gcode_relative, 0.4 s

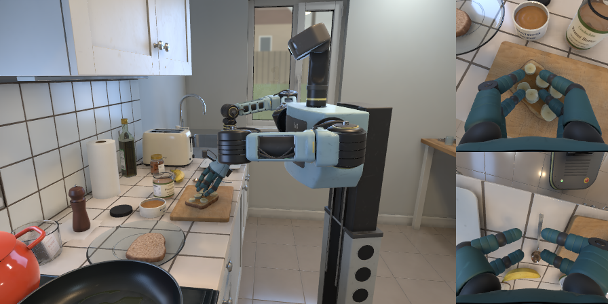R 282 -419 113, 0 0 -100, 0 100 0, 24, tips 19 -20 109, 19 20 109, -19 20 109, -19 -20 109. L 416 -137 77, 62 7 -78, 10 -99 0, 21, tips 19 19 131, 19 -18 132, -19 -19 131, -19 19 131. Base. Camera 428 892 489, -10 -96 -25, -99 11 0

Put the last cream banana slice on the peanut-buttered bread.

T1 G91 G1 X0.0 Y0.0 Z0.0 A0.0 B0.0 C0.0 S23.8
T2 G91 G1 X-0.4 Y-0.8 Z-11.5 A0.0 B0.3 C-0.1 S21.0
